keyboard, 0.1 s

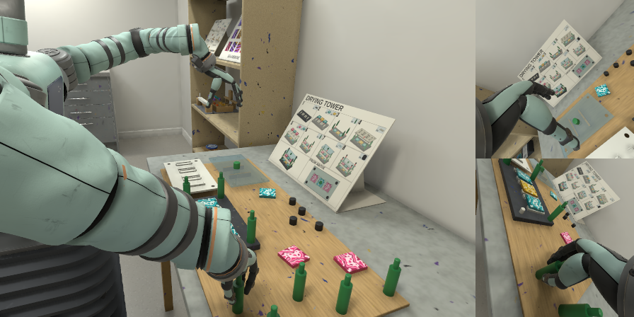R 11 401 391, 0 100 0, 58 0 81, 17, tips 13 24 105, 20 53 105, 5 55 105. L -35 178 885, 0 100 0, -93 0 -37, 81, tips 13 10 103, 18 -89 104, 3 -90 105. Base. Camera 450, 1 37 93, 100 -3 0

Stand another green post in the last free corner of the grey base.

R> x3 thumb 0 -4 0 index 0 4 0 middle 0 -1 0
